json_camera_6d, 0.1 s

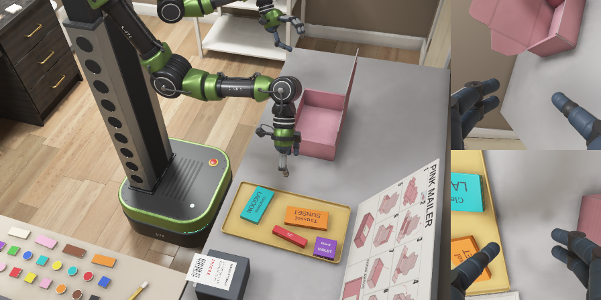R 189 35 1288, 22 64 74, 31 -76 56, 62, tips 0 -41 146, 12 39 147, -12 39 147. L 252 -406 1588, 66 70 -28, -39 63 67, 63, tips 0 40 145, 12 -40 146, -12 -40 146. Base. Camera 1096, -9 -66 -75
{"right": {"position": [0.189, 0.035, 1.288], "rotation": [-0.924, -0.108, 0.368, 0.314, -0.764, 0.564], "gripper": 0.062, "thumb": [0.000, -0.041, 0.146], "index": [0.012, 0.039, 0.147], "middle": [-0.012, 0.039, 0.147]}, "left": {"position": [0.252, -0.406, 1.588], "rotation": [-0.645, 0.332, -0.688, -0.388, 0.634, 0.669], "gripper": 0.063, "thumb": [0.000, 0.040, 0.145], "index": [0.012, -0.040, 0.146], "middle": [-0.012, -0.040, 0.146]}, "base": [0.000, 0.000, 0.000]}

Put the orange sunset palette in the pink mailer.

{"right": {"position": [0.162, 0.055, 1.277], "rotation": [-0.961, -0.122, 0.250, 0.255, -0.743, 0.619], "gripper": 0.074, "thumb": [0.000, -0.046, 0.146], "index": [0.012, 0.045, 0.147], "middle": [-0.012, 0.045, 0.147]}, "left": {"position": [0.252, -0.406, 1.588], "rotation": [-0.645, 0.332, -0.688, -0.388, 0.634, 0.669], "gripper": 0.063, "thumb": [0.000, 0.040, 0.145], "index": [0.012, -0.040, 0.146], "middle": [-0.012, -0.040, 0.146]}, "base": [0.000, 0.000, 0.000]}
